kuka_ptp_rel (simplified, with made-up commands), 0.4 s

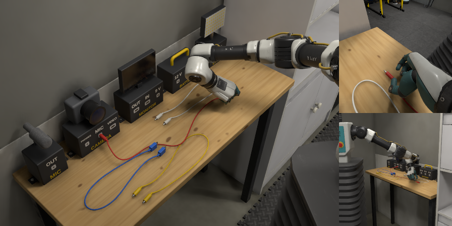R joints -3 61 62 -140 107 8, 171 -634 25, -12 -48 -87, -92 39 -9, 13, tips 17 27 107, 17 67 108, 7 43 74, -10 40 66, -22 39 60. Torso joints 450. Base. Camera 519 475 1018, -9 -72 -69, -99 12 1

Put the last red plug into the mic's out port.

PTP_REL {A1 3.27, A2 -2.84, A3 -6.30, A4 -4.85, A5 -3.18, A6 -3.60}
GRIP(13.9)
